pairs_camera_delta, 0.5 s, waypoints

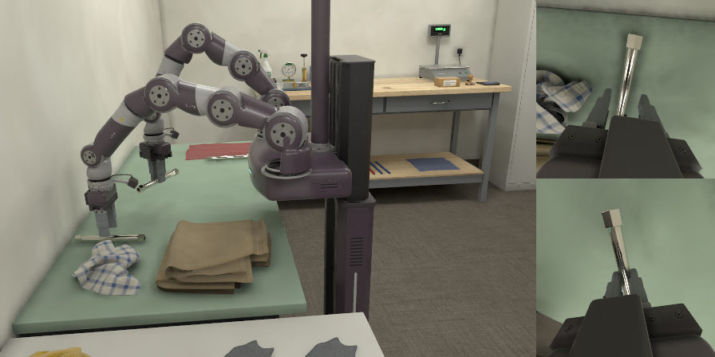R -367 -2 1585, 2 95 32, -90 -12 42, 18. L -463 143 1372, 4 94 33, 3 -33 94, 50. Base. Camera 759, -2 -95 -32

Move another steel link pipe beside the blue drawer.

R: position x=+0 y=-1 z=+0 rotation rx=+0.1 ry=+0.1 rz=+0.0 grip=-9 | L: position x=+1 y=+26 z=+10 rotation rx=+0.0 ry=+0.0 rz=+0.1 | base forward=+0 left=+0 turn_left=+0.0
